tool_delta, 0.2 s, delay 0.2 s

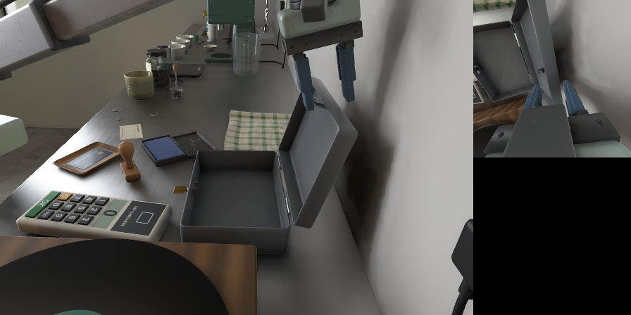R 131 156 467, 26 97 -1, 97 -26 -2, 45. Camera 380, 1 48 88, 100 -1 0

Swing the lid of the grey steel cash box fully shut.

R500491525499500500500
